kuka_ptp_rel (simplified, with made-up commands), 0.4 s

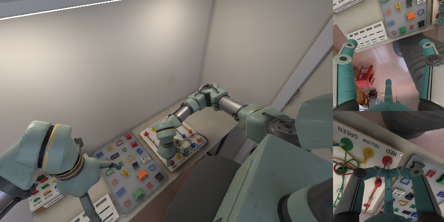R joints 68 35 -91 120 -143 108 160, 369 -129 812, -7 -1 -100, 31 95 -3, 0, tips 0 -7 134, 7 5 134, -8 5 134. L joints 110 42 -93 120 -108 112 -48, 405 172 1070, 0 0 -100, 0 -100 0, 142, tips 0 82 147, 71 -41 147, -71 -41 147. Torso joints 366. Base. Camera 159 149 1537, 43 -54 -73, -78 -62 -1

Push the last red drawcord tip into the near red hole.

R: PTP_REL {A1 -0.28, A2 -0.13, A3 -0.09, A4 -0.27, A5 -0.22, A6 -0.20, A7 0.00}
R: GRIP(0.6)
